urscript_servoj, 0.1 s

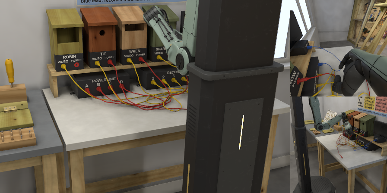R joints -1 1 113 -44 -106 118, 504 -150 183, 45 -19 -87, -52 -85 -8, 13, tips 22 34 129, 23 79 131, 8 52 89, -13 48 79. Torso joints 774. Base. Camera -967 624 630, 86 -35 -36, -38 -93 1
servoj([-0.0231, 0.0108, 1.9721, -0.7649, -1.8423, 2.0655])
rq_move(227)
set_thumb([0.022, 0.034, 0.129])
set_index([0.023, 0.079, 0.131])
set_middle([0.008, 0.052, 0.089])
set_ring([-0.013, 0.048, 0.079])
set_torso([0.774])
set_base([0.000, 0.000, 0.0000])

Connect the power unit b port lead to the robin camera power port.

servoj([0.0418, -0.0088, 1.9710, -0.8079, -1.9032, 2.1265])
rq_move(226)
set_thumb([0.022, 0.033, 0.129])
set_index([0.023, 0.078, 0.131])
